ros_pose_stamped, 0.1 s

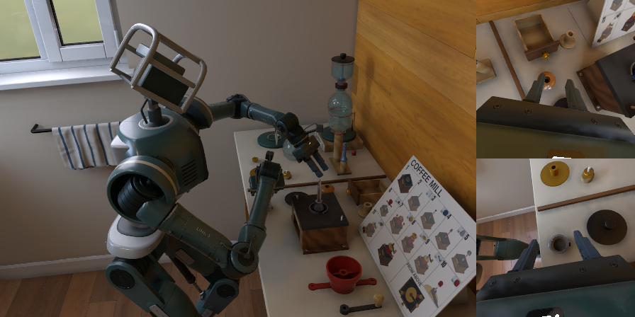R 315 161 78, -18 61 -77, 96 28 0, 69. L 511 255 113, 59 -24 -77, -37 -93 1, 40. Base. Camera 485 -1078 933, -17 85 -50, 98 17 -6
right_pose: {position: {x: 0.3149, y: 0.1609, z: 0.0775}, orientation: {x: -0.565, y: -0.752, z: -0.202, w: 0.271}}
right_gripper: {position: 0.0694}
left_pose: {position: {x: 0.5110, y: 0.2551, z: 0.1125}, orientation: {x: 0.925, y: -0.174, z: 0.332, w: 0.067}}
left_gripper: {position: 0.0403}
base: {forward: 0.0000, left: 0.0000, turn_left: 0.000}

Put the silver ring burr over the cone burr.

right_pose: {position: {x: 0.3137, y: 0.1664, z: 0.0666}, orientation: {x: -0.564, y: -0.752, z: -0.205, w: 0.273}}
left_pose: {position: {x: 0.5109, y: 0.2548, z: 0.1126}, orientation: {x: 0.925, y: -0.175, z: 0.332, w: 0.067}}
base: {forward: -0.0001, left: -0.0002, turn_left: 0.000}
